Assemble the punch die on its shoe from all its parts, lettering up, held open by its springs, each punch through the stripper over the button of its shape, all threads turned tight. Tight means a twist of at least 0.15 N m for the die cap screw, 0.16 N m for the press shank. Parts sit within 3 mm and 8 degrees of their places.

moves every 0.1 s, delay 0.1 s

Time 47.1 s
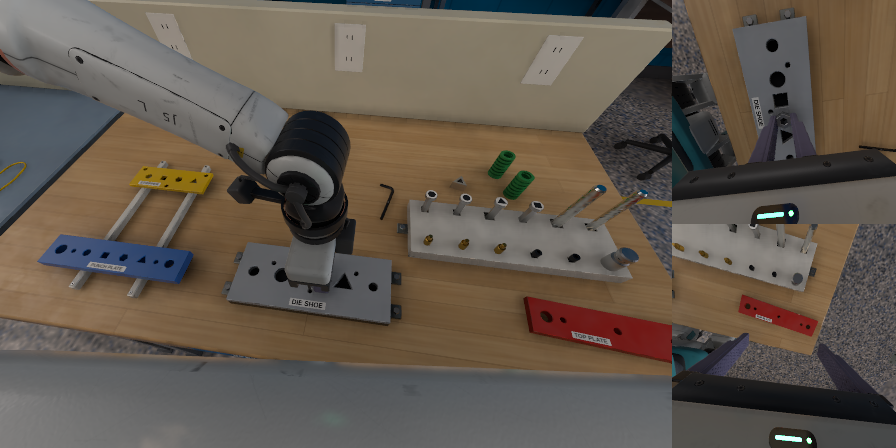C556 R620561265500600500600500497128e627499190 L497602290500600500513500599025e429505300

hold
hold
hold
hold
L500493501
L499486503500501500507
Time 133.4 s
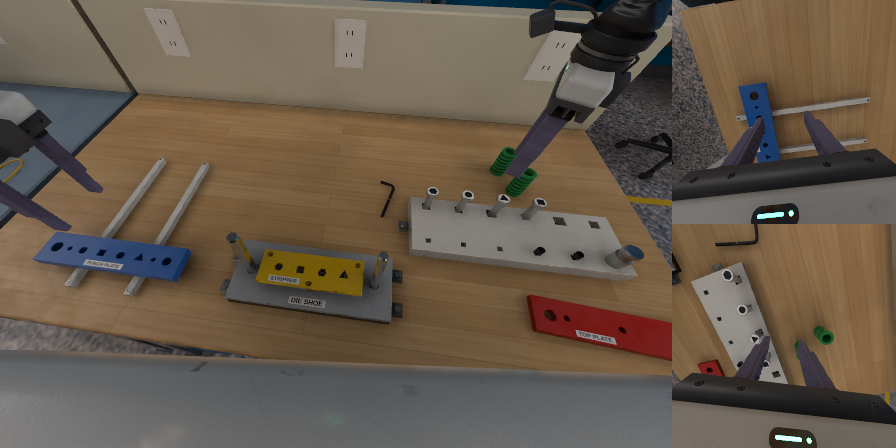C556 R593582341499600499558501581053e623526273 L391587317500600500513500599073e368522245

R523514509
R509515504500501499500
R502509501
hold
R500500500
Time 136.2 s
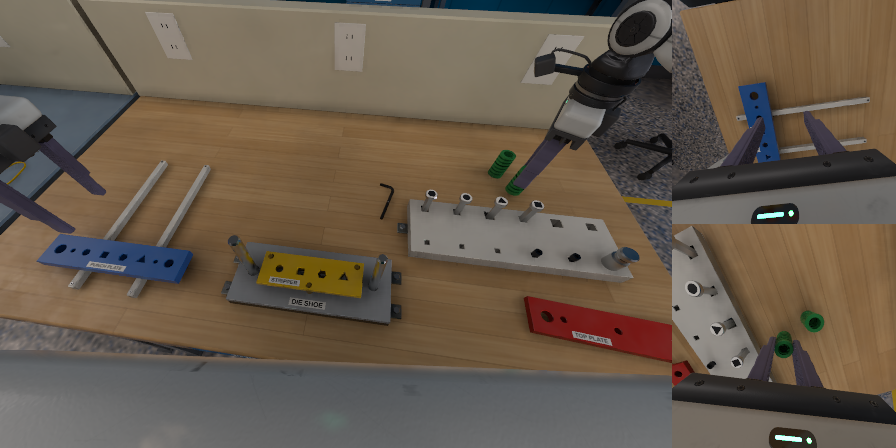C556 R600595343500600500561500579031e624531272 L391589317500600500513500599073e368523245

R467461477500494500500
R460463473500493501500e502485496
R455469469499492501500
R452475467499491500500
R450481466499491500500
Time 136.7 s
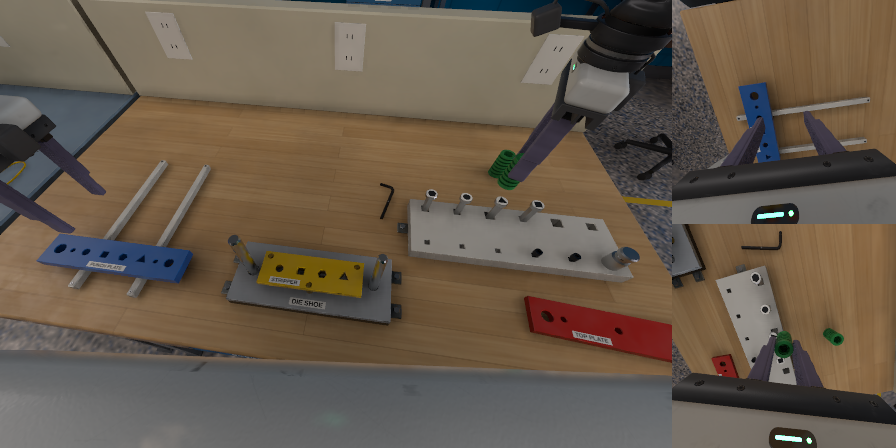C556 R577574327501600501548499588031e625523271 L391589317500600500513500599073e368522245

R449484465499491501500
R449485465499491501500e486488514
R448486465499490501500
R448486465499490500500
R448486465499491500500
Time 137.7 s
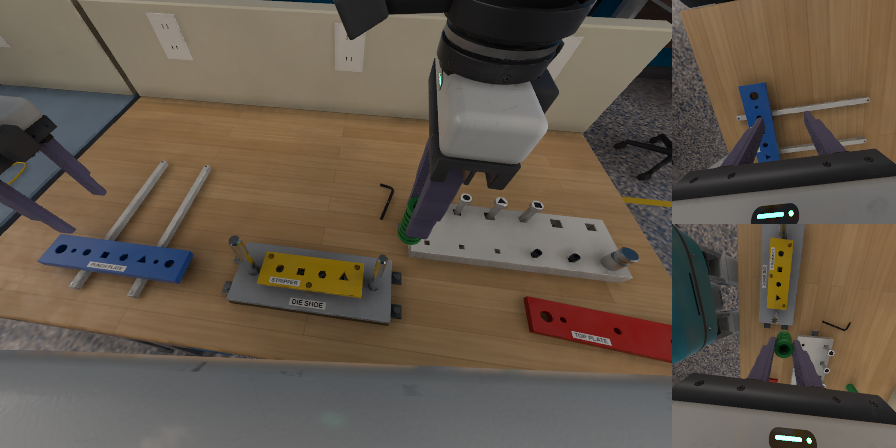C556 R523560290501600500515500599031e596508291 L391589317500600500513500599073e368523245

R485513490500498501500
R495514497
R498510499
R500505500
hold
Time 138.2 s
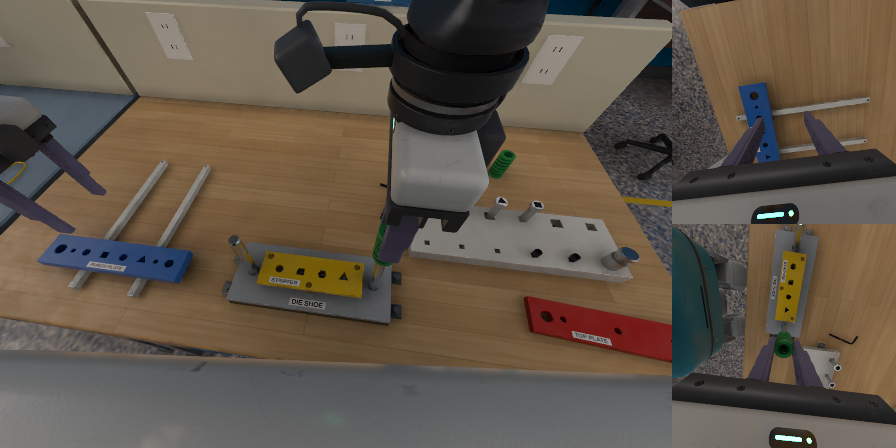C556 R519565287500600500514500599031e593510293 L391589317500600500513500599073e368523245

hold
hold
R500502500
R500504501
R500506501
R499509500
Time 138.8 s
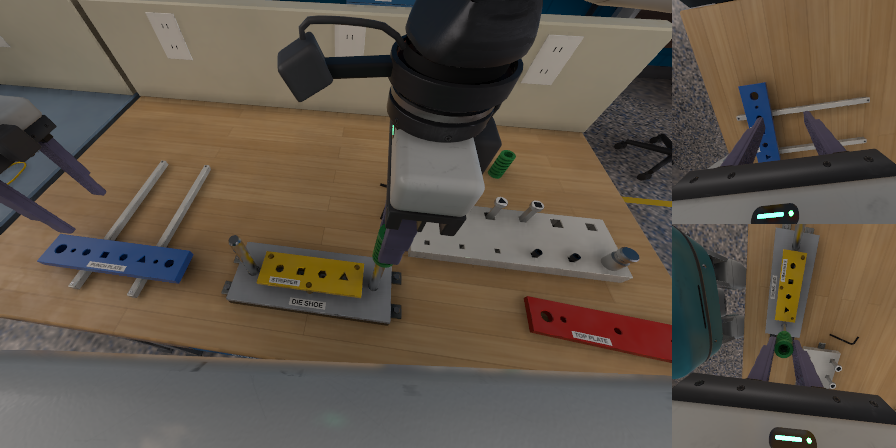C556 R519567288500600500514500599031e594511293 L391589317500600500513500599073e368523245

R499515500
R500521500
R501526500
R500529500
R500529500
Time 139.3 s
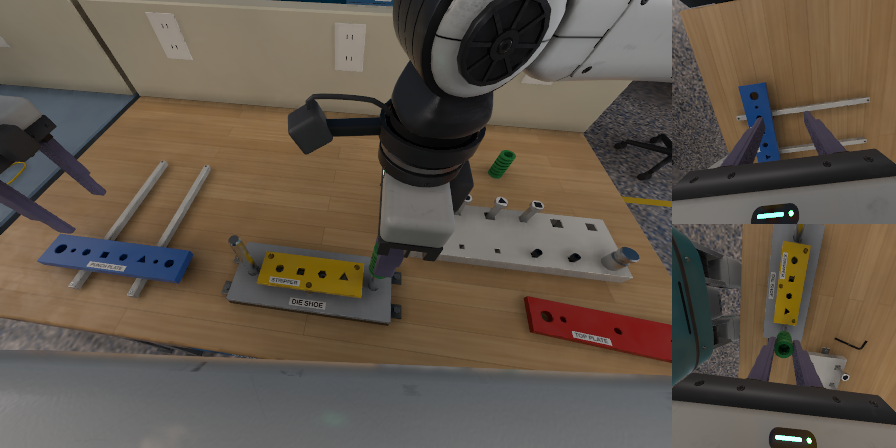C556 R519578288500600500514500599031e594516294 L391589317500600500513500599073e368523245

R500528500
R500525500
R500522499e499510501
R500516499e500505500
R500510500
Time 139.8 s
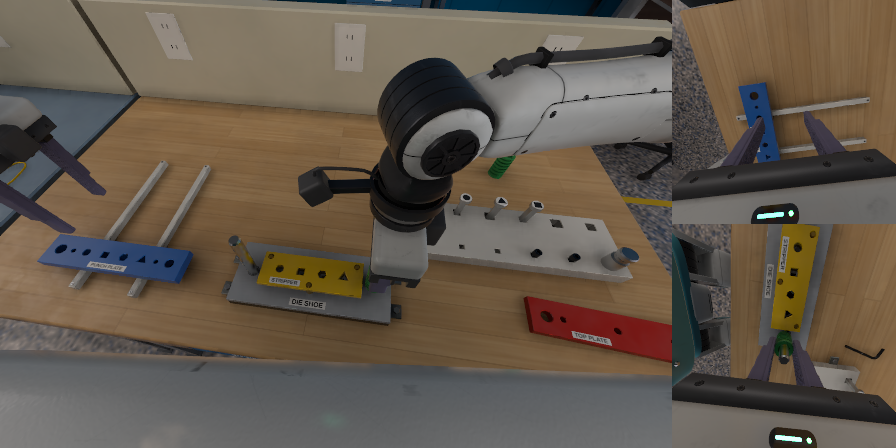C556 R519592287500600500514500599031e594524295 L391589317500600500513500599073e368522245

R500504500
hold
hold
hold
R500500500
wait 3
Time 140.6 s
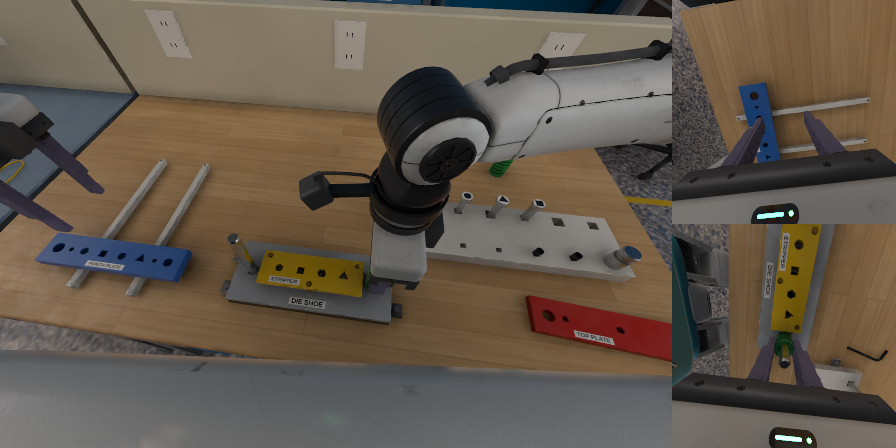C556 R519592288500600500514500599031e594524295 L391588317500600500513500599073e368522245

R500500500500500500515
hold
hold
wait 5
R500493500
R500484500
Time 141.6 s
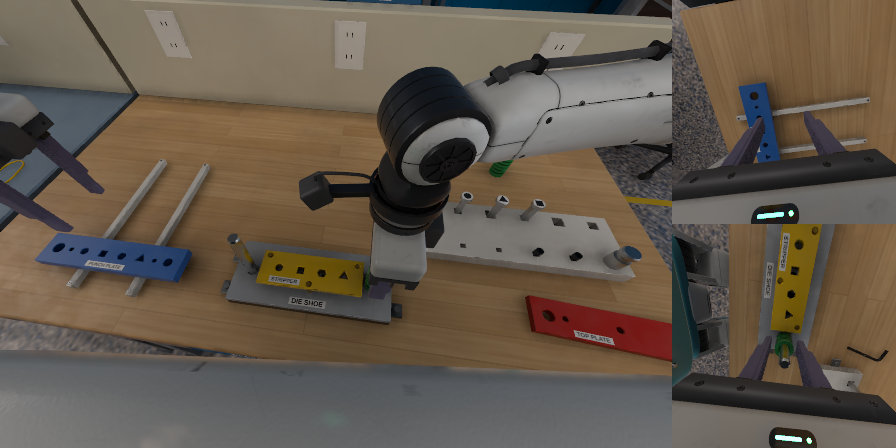C556 R519592287500600500514500599046e594524295 L391588317500600500513500599073e368522245

R500469500
R500456501
R503456503
R508464507499500500506
R520480518
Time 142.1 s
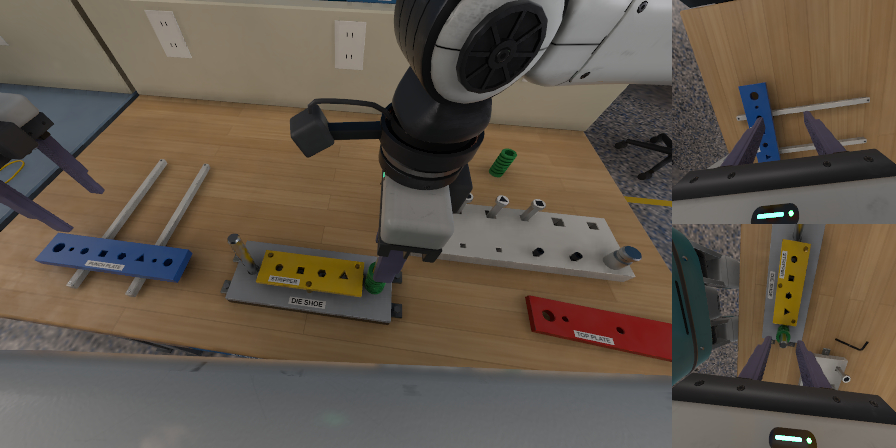C556 R520573289500600500513500599046e596513293 L391588317500600500513500599073e368522245

R532494529
R540502537e531508483
R544504541
R546504542
R547504543501500499500
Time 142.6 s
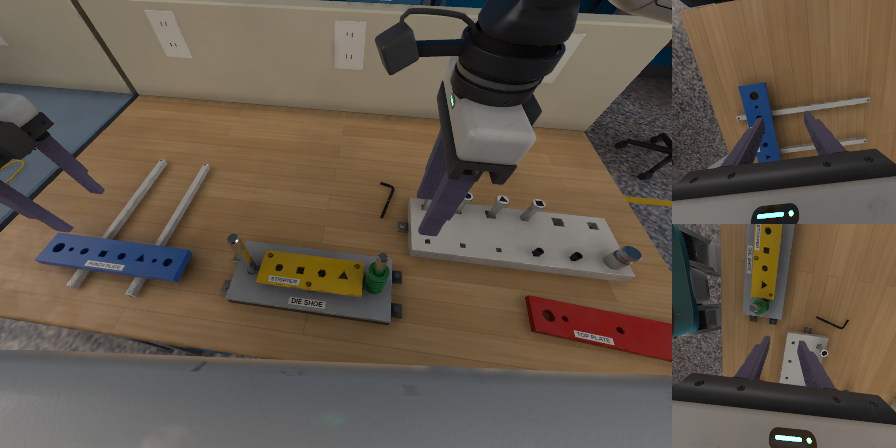C556 R540570307499600499514501599052e612518284 L391588317500600500513500599073e368522245

R547505543
R546507542
R546510542
R546512543e505502495
R545514543e502503498
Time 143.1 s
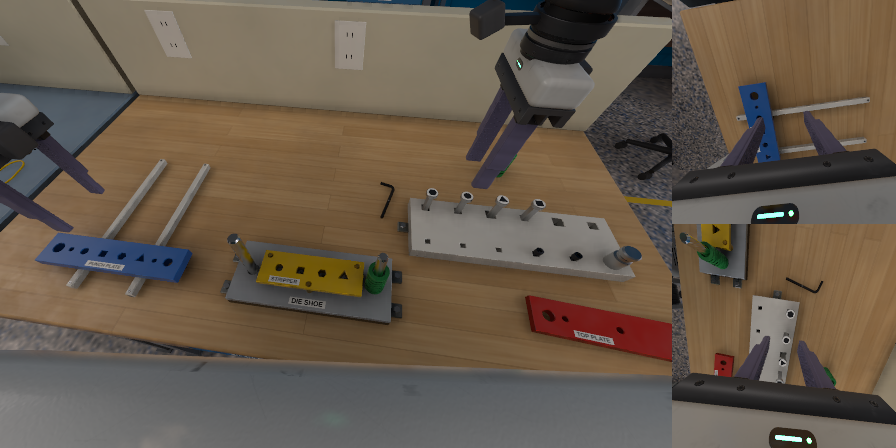C556 R566574330499600499514501599052e618522279 L391588317500600500513500599073e368523245

R545514543e497506504
R545515542e492504509
R544515542
R538516538
R532518531
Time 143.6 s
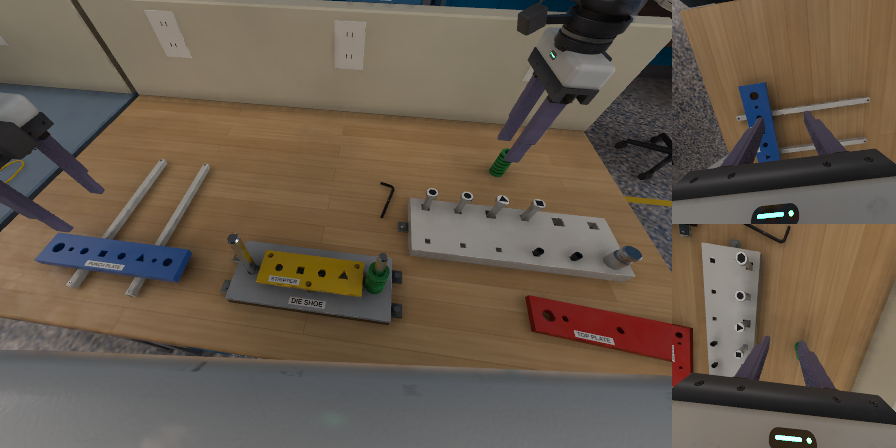C556 R590582353499600499514501599052e613525284 L391588317500600500513500599073e368522245

R520517520
R508516510
R501510504
hold
hold
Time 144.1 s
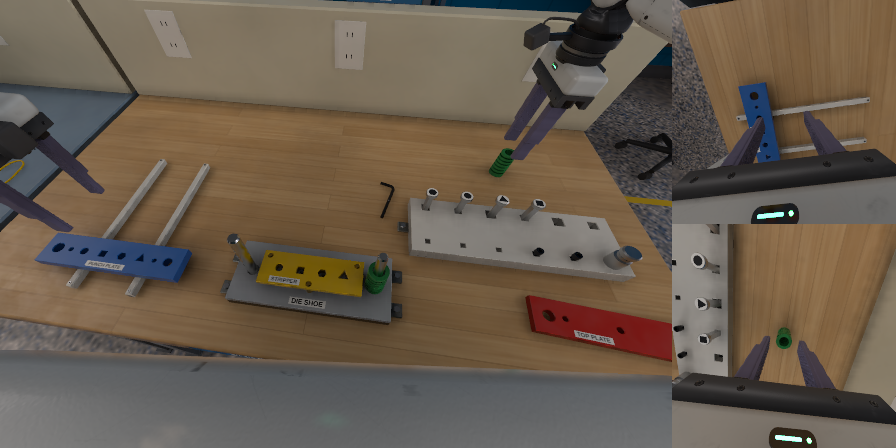C556 R598589360500600499514501599052e610527286 L391588317500600500513500599073e368522245

hold
R500504500 Le500494500
R500509500
R500515500
R499519500
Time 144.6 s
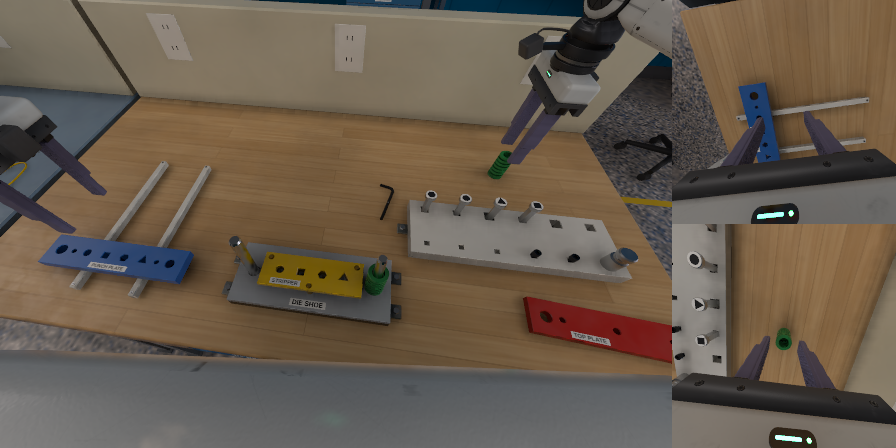C556 R598594360500600500514500599052e610530286 L391590317500600500513500599073e368523246

R499516501
R500511500
R500505500
hold
R500500501500500500460
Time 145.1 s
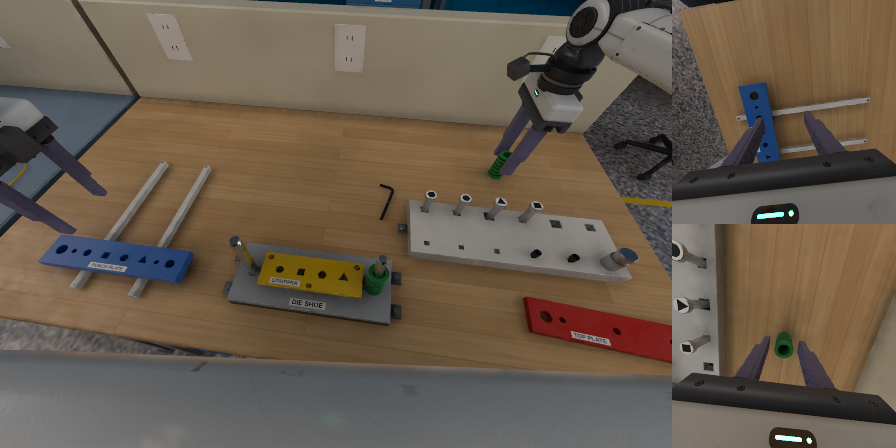C556 R598600360500600500514500599052e610532286 L391590317500600500513500599073e368523245

R500500500500500500460
R500500500500500500460
R500500500500500500460
R500500500500500500469
hold
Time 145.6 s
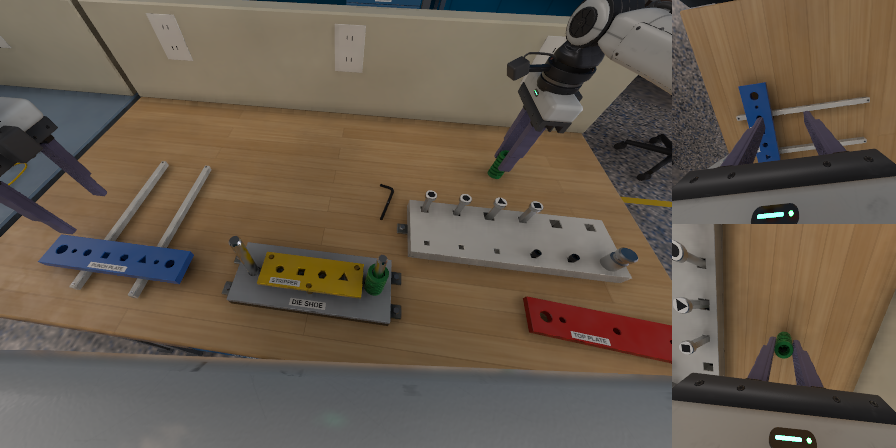C556 R598600360500600500514500599031e610532286 L391590317500600500513500599073e368523245

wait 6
R499492499
R495484498
R482479492
R467478484
R456477478e505490496
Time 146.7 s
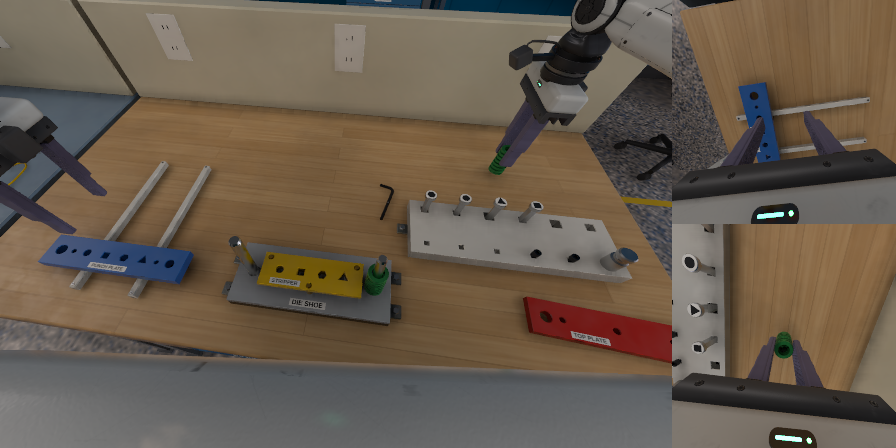C556 R592593357500600500514500599031e612529285 L391590317500600500513500599073e368523245

R449478474e502490498
R446479473e497491502
R445479473e492491506
R445479473e489492508
R445481473e485491510
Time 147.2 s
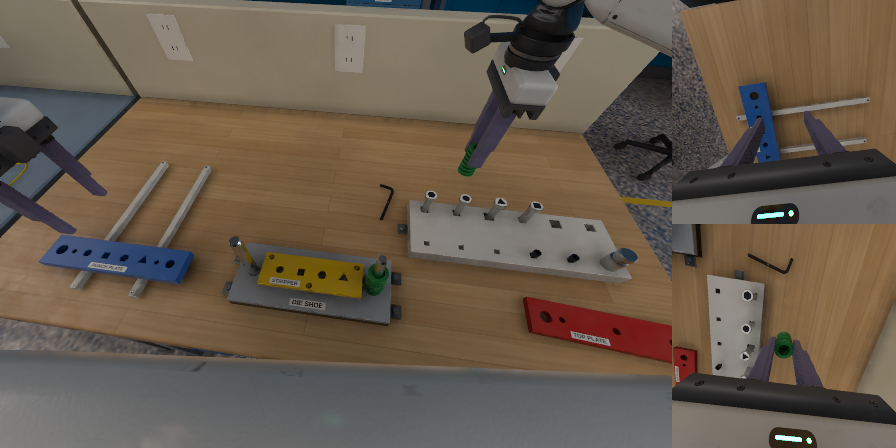C556 R564582343501600501514499599031e610525286 L391590317500600500513500599073e368522245

R445483473e481490512
R445483473e476489514
R445483473
R445485473
R445486473
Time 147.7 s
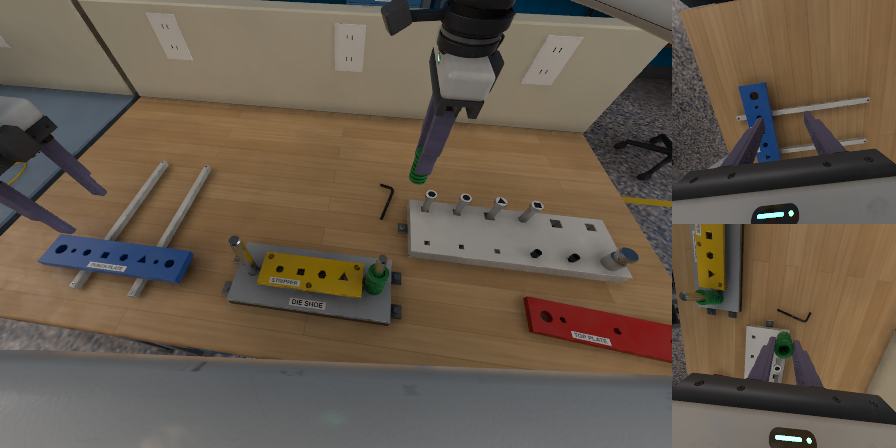C556 R534572328501600500514500599031e596518294 L391589317500600500513500599073e368522245

R444486473
R444486473
R445487473e457486508
R445488472e455485505
R445489472e453487502
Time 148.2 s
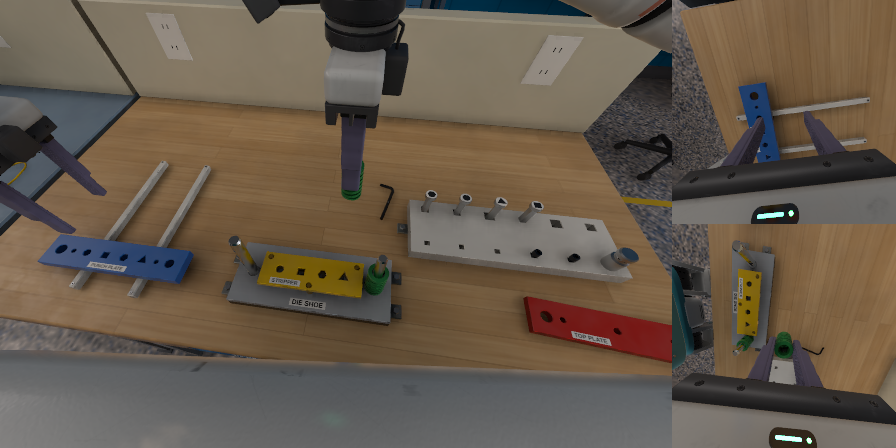C556 R503565313501600500514500599031e572512299 L391589317500600500513500599073e368522245

R444490473
R444491473
R449492475
R456494478e460487488
R470504485e475488490
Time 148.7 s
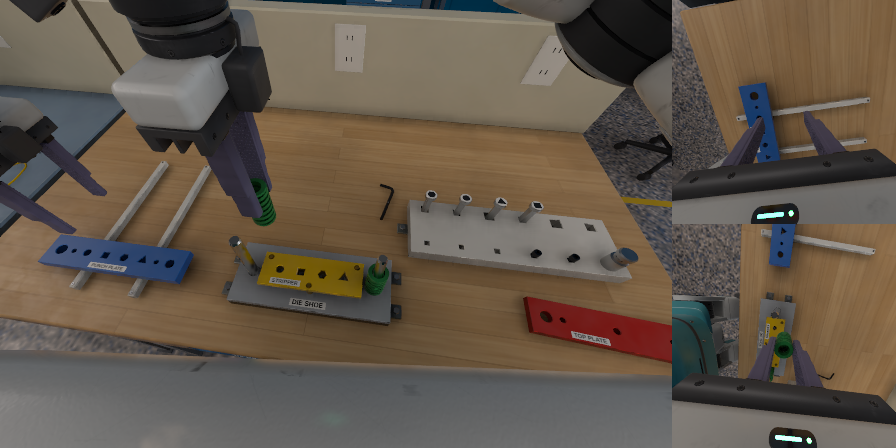C556 R473560298501600500514500599031e545506295 L391590317500600500513500599073e368522245

R485514493e489497496
R495514499e498503500
R499510500
R500505500
hold
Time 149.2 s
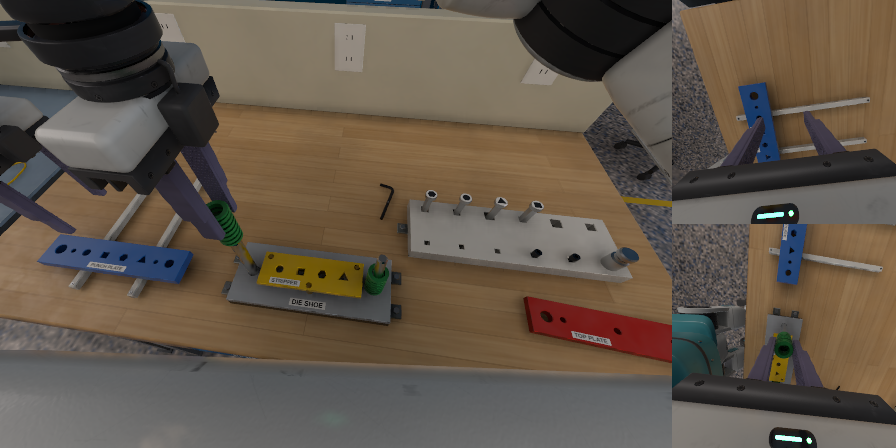C556 R467565295500600500514500599031e541506294 L391589317500600500513500599073e368522245

hold
R500502500
R500504500
R500506500
R500509500
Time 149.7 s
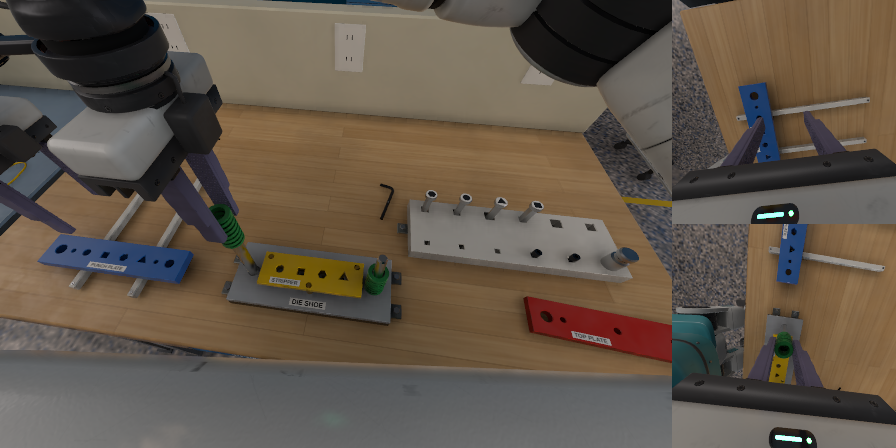C556 R467567295500600500514500599031e542507295 L391589317500600500513500599073e368522245

R500515500
R500521500
R500526500
R500528501
R501529500
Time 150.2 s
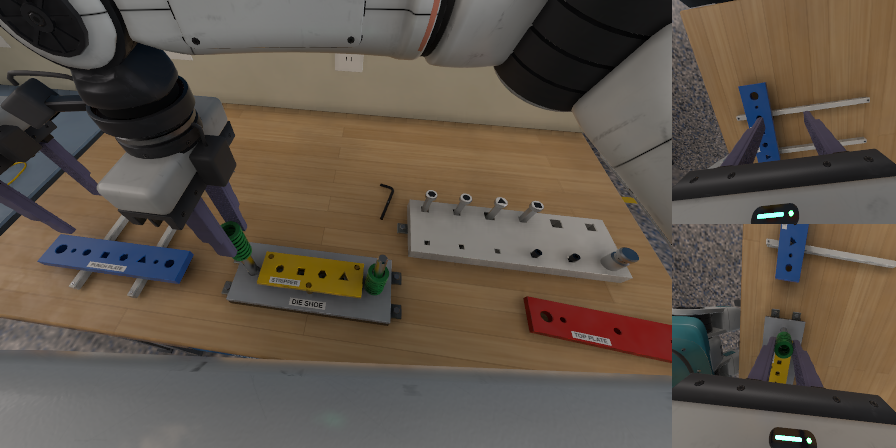C556 R467579295500600500514500599031e542513297 L391589317500600500513500599073e368522245

R500529500e501512503
R500526500e500510502
R500522499e499508501
R500516500e500508501
R500510500e500506501
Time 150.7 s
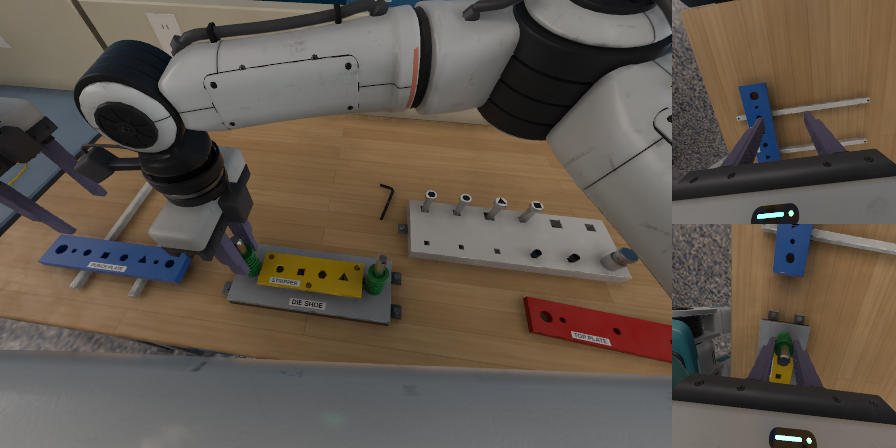C556 R467593295500600500514500599031e542519298 L391590317500600500513500599073e368522245

R500505500
hold
hold
R500500500
hold
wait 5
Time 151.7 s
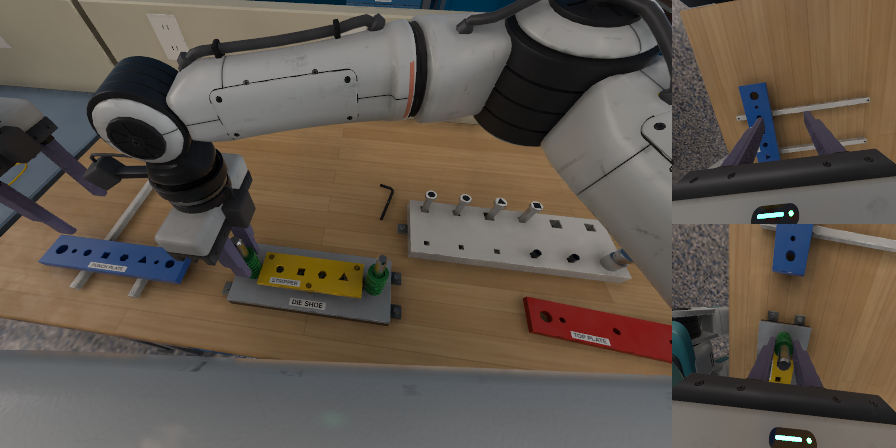C556 R467594295500600500514500599031e542520298 L391590317500600500513500599073e368523245

hold
R500500500500500500515
hold
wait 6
R500494500
R500485500 L501500499500500500507
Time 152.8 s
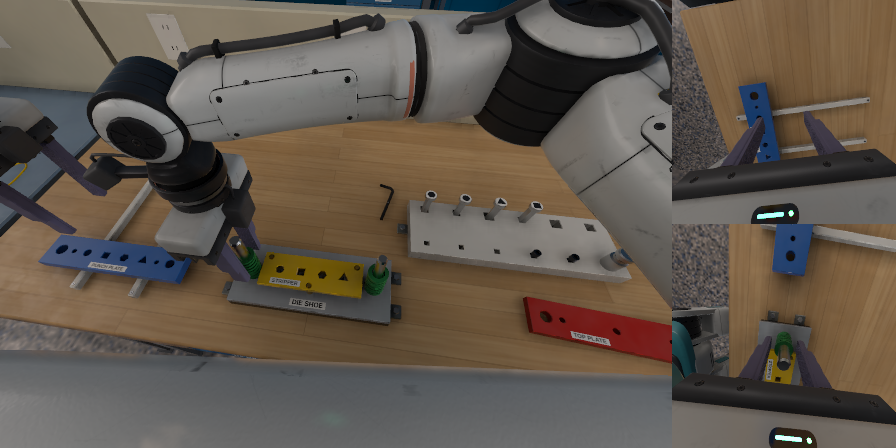C556 R467594295500600500514500599046e542519298 L391590317500600500513500599073e368523245

R500470500 L504501495
R501458500 L508502489
R503456501 L516505480
R508463501e507480497 L522507472
R523477503e522487502 L523511470
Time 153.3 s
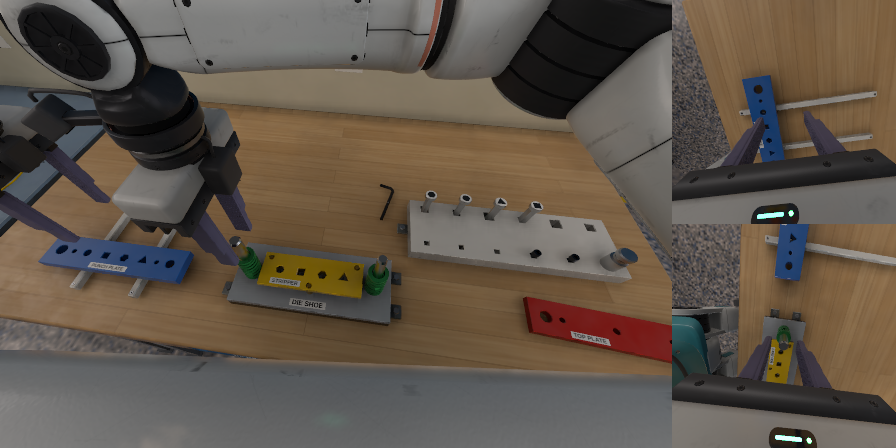C556 R468575295500600500514500599046e544510296 L396591310500600500513500599073e367526240

R538490506e537494506 L520514474
R550497508e549498506 L513515484
R557500509 L505513494
R559501509 L501507498
R560501509
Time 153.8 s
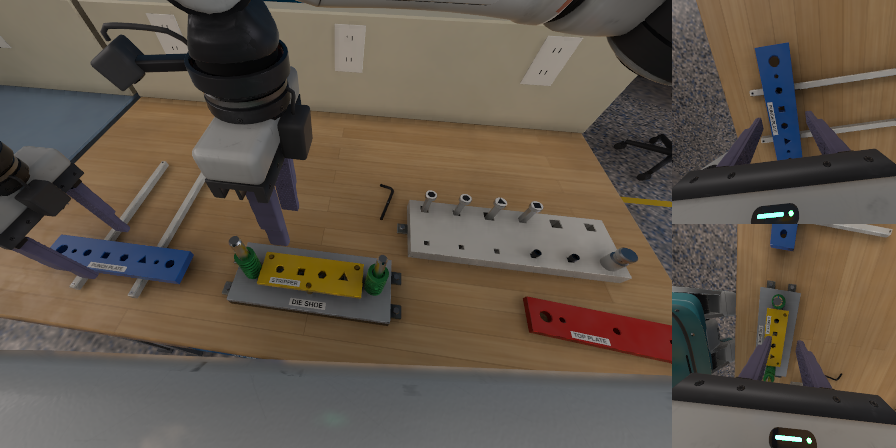C556 R492570299499600500514500599046e571509298 L403598301500600500513500599080e366529236

R560503509 L500500500
R560505509e556506485
R560508509
R559510509
R559512509
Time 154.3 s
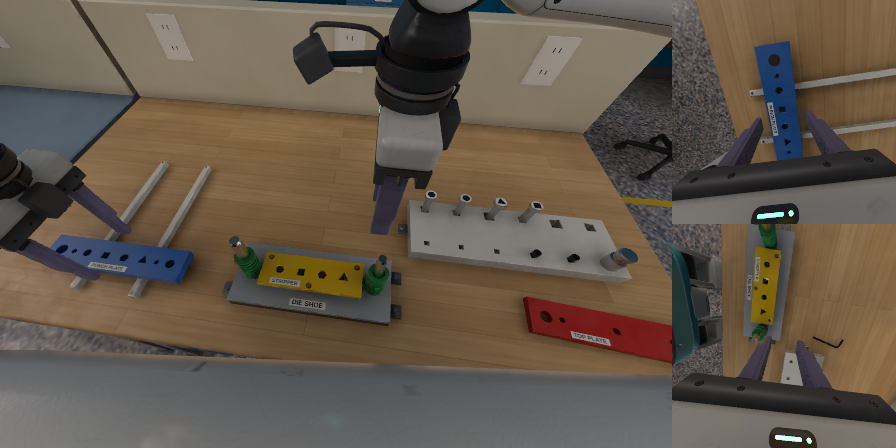C556 R522572303499600500514500599046e597513292 L403598301500600500513500599080e366529236

R559513509
R558514509
R557514509e537510465
R553513508e531507466
R547510508
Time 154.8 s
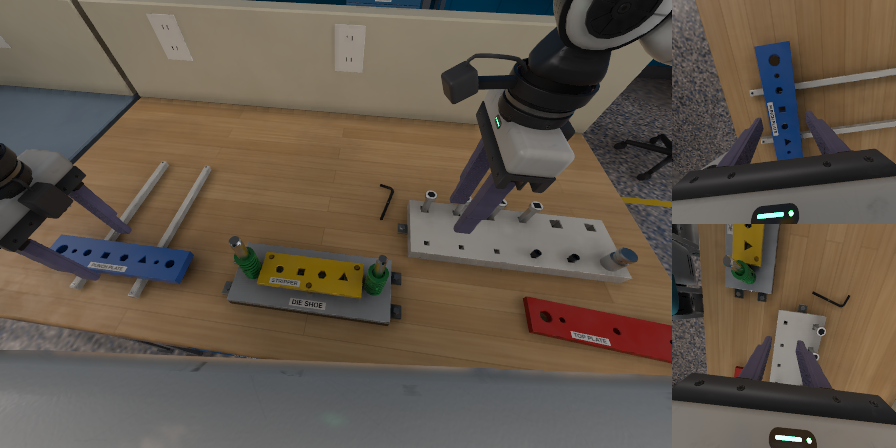C556 R558580309499600500514500599046e625522271 L403598301500600500513500599080e366529236

R534508506
R520505503 L500501500
R509502501
hold
hold
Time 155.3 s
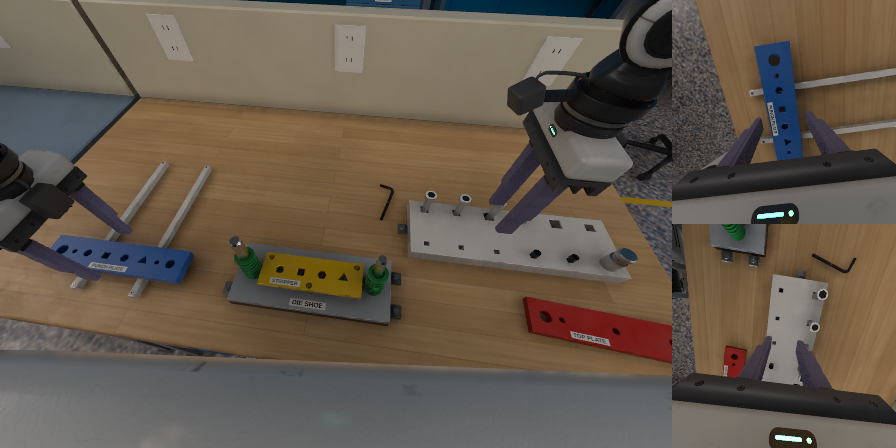C556 R571584311500600500513500599046e630524265 L403599301500600500513500599080e366529236

hold
L500506500
L501513499
L501516499
L500515500
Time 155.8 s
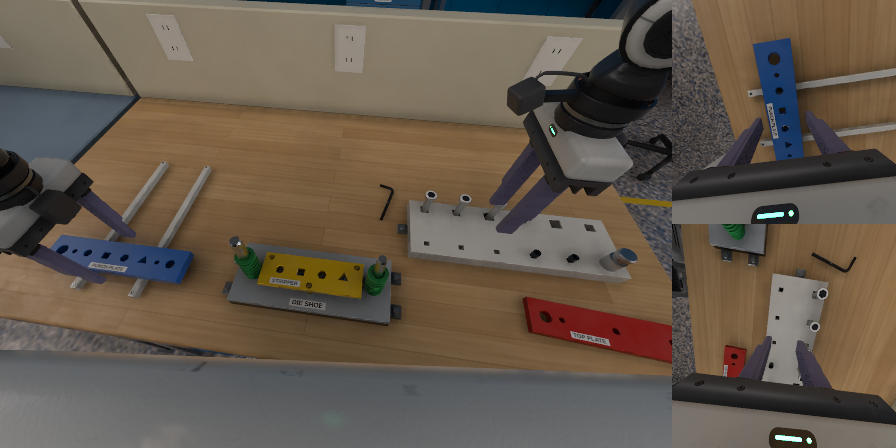C556 R571584311500600500514500599046e629524265 L404603300500600500513500599080e366530236

L500509500
hold
hold
L500500500500500500460
L500500500500500500460
L500500500500500500460
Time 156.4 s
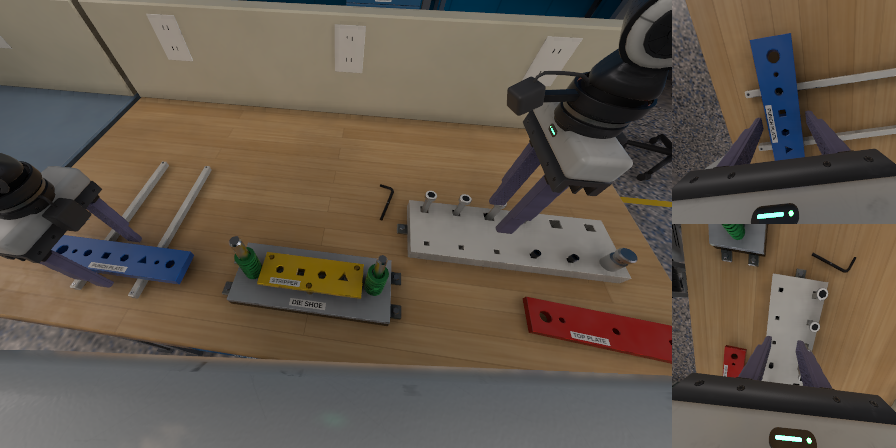C556 R571584311500600500514500599046e629524265 L404606300500600500513500599080e366530236

L500500500500500500460
L500500500500500500460
L500500500500500500490
L500500500500500500490
L500500500500500500490
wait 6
L500493500
